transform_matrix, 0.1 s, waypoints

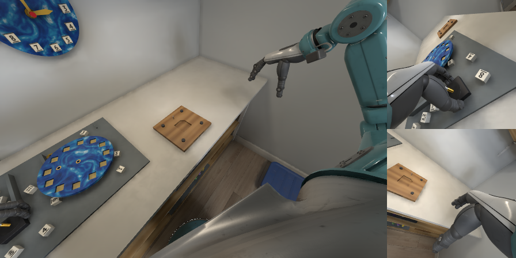R 404 -436 234, 0 0 -100, 100 7 0, 96, tips 15 -12 123, 21 106 124, 4 106 125. L 417 429 25, 0 0 -100, -47 88 0, 54, tips 15 -13 125, 21 -81 126, 4 -81 125. Base. Head -27 51. Camera 163 -35 487, 56 -29 -78, -46 -89 0
right matrix: -0.070 0.998 -0.004 0.404 0.998 0.070 -0.001 -0.436 -0.001 -0.004 -1.000 0.234; gripper: 0.096; thumb: 0.015 -0.012 0.123; index: 0.021 0.106 0.124; middle: 0.004 0.106 0.125
left matrix: -0.881 -0.473 -0.003 0.417 -0.473 0.881 0.000 0.429 0.002 0.002 -1.000 0.025; gripper: 0.054; thumb: 0.015 -0.013 0.125; index: 0.021 -0.081 0.126; middle: 0.004 -0.081 0.125
base: 0.000 0.000 0.000
head: -0.476 0.896

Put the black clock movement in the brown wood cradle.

right matrix: -0.056 0.998 -0.001 0.403 0.998 0.056 0.000 -0.441 0.000 -0.001 -1.000 0.234
left matrix: -0.881 -0.473 -0.003 0.417 -0.473 0.881 0.001 0.429 0.002 0.002 -1.000 0.032; gripper: 0.037; thumb: 0.016 -0.025 0.123; index: 0.021 -0.072 0.125; middle: 0.004 -0.075 0.124
base: 0.000 0.000 -0.001
